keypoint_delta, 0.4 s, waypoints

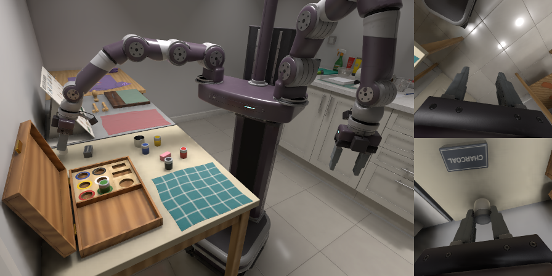R -544 468 765, -33 93 -15, 43 1 -90, 31. L 426 362 544, 0 100 1, 94 0 -34, 54. Base. Camera 532, 3 47 88, 100 -6 0

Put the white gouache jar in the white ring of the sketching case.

R614472425505500473520500494 L501500499499501501499501501 B500500500
